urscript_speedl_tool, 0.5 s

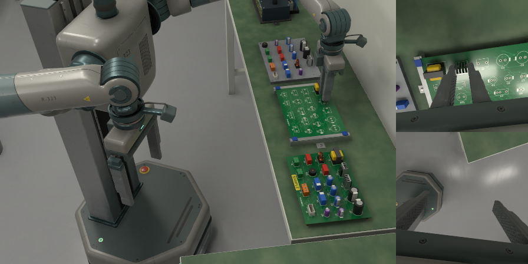R -177 773 683, 0 100 0, -37 0 -93, 128. L 337 985 1183, 0 100 0, 8 0 -100, 23. Base. Camera 1039, -5 69 72, 100 7 0

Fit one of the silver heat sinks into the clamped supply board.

speedl(in_tool([0.000, 0.000, 0.000, 0.00, 0.00, 0.00]), a=5) # right
rq_move(0) # right
speedl(in_tool([0.000, 0.000, 0.005, 0.00, 0.00, 0.00]), a=5) # left
rq_move(255) # left
set_base([0.000, 0.000, 0.000])
